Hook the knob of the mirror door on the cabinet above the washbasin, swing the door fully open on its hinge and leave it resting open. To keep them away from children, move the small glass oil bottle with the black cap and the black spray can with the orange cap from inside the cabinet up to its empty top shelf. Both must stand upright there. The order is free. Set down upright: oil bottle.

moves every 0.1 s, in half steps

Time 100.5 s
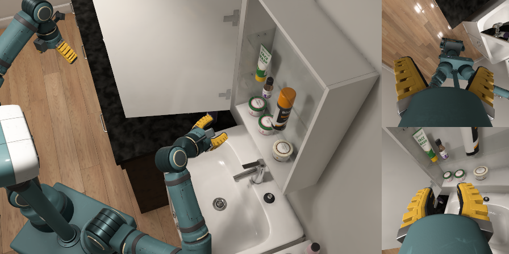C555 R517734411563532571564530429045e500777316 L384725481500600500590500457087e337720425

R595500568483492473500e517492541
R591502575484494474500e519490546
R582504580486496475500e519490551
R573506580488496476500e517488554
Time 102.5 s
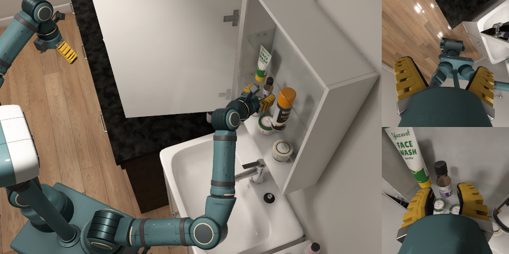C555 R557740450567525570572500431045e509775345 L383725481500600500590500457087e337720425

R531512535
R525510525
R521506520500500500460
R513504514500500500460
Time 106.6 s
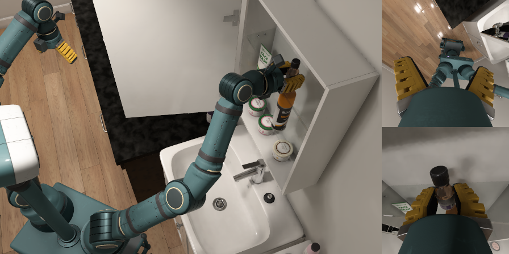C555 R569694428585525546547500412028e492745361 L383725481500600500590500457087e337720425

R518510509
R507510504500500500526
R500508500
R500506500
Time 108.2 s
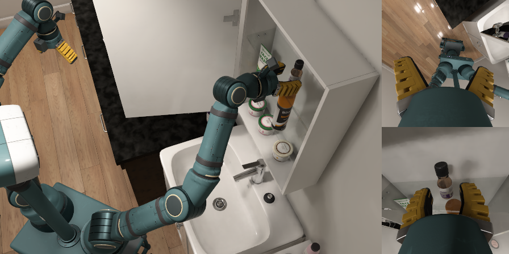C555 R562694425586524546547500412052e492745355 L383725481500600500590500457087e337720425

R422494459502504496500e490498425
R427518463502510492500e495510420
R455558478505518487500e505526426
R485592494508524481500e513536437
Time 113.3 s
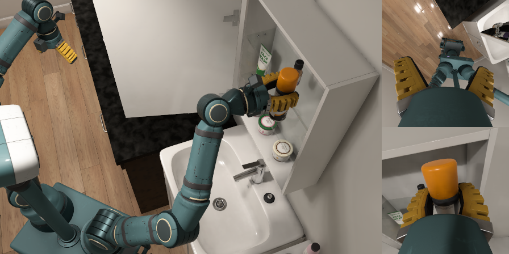C555 R558678402595501533533500405045e487743338 L383725481500600500590500457087e337720425

R501486494501500498500
hold
hold
hold
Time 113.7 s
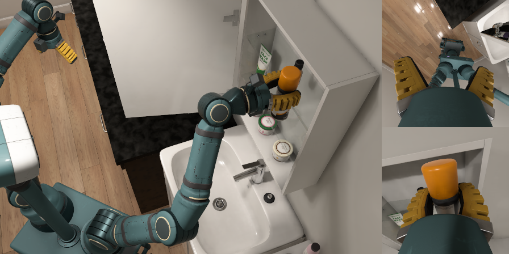C555 R558677401595500533533500405045e487742338 L383725481500600500590500457087e337720425

R521500507
R542500515
R559500522
R562500524
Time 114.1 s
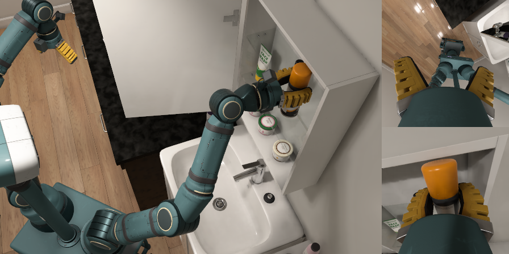C555 R567677404595500533533500405045e488742344 L384725481500600500590500457087e337720425

R561500521
R556500518
R548502516
R534504513500500500512
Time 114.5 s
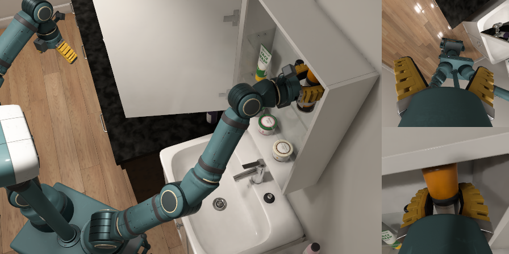C555 R578677408594500533533500406045e489742357 L384725481500600500590500457087e337720425

R517504507
hold
hold
hold
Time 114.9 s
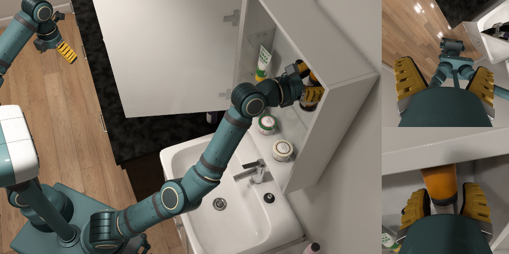C555 R579677408594500533533500406060e490742359 L383725481500600500590500457087e337720425

hold
hold
hold
hold
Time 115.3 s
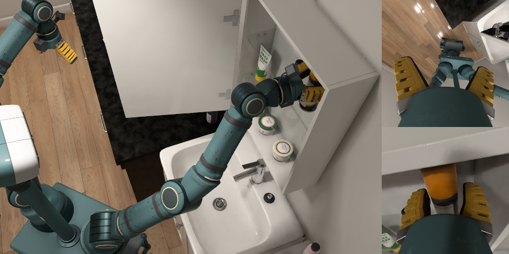C555 R579677409594500533533500406060e490742359 L383725481500600500590500457087e337720425

R483500493
R464498488
R443496479
R429496476
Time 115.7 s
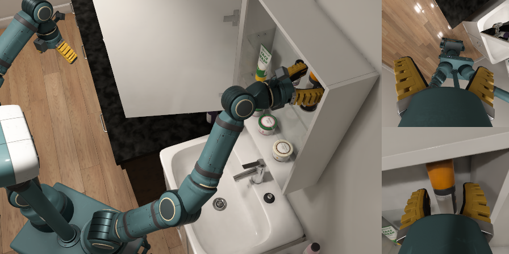C555 R571677406595500533533500405060e489742351 L383725481500600500590500457087e337720425

R417498472e482500423
R410498468500500500527e484504428
R409500467
R414500470
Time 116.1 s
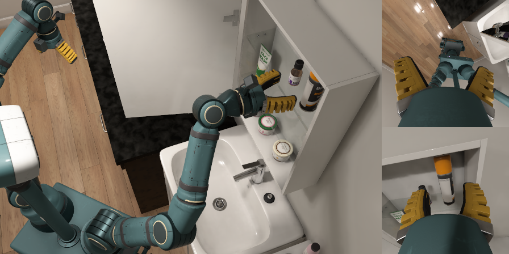C555 R553677399595499533533500405060e485742335 L383725481500600500590500457087e338720425

R433500476
R452500484
R475500491
hold
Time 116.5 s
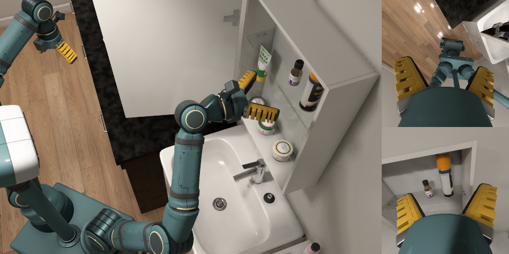C555 R544677396595499533533500405087e484743329 L383725481500600500590500457087e337720425

hold
hold
hold
hold
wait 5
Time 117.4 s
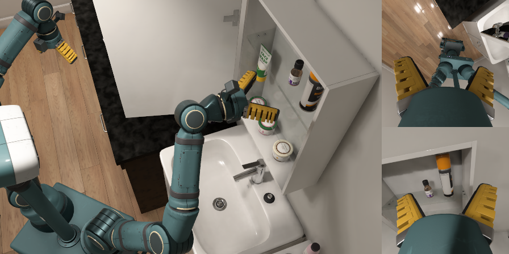C555 R544677397595500533533500405087e484743329 L383725481500600500590500457087e337720425

hold
hold
hold
hold
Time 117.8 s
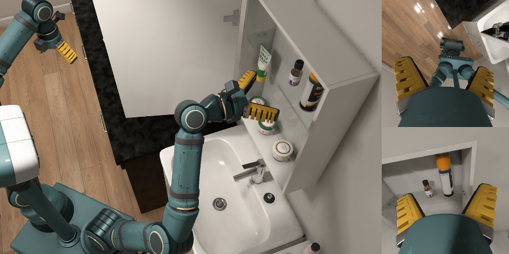C555 R544677397595500533533500405087e484743329 L383725481500600500590500457087e337720425

hold
hold
hold
hold
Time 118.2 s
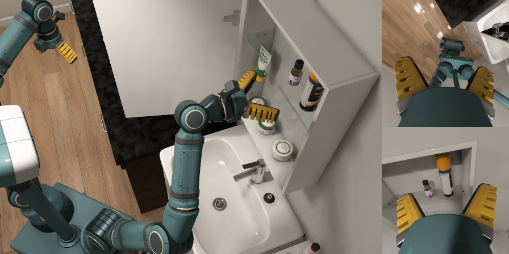C555 R544677397595500533533500405087e484743329 L383725481500600500590500457087e337720425

done
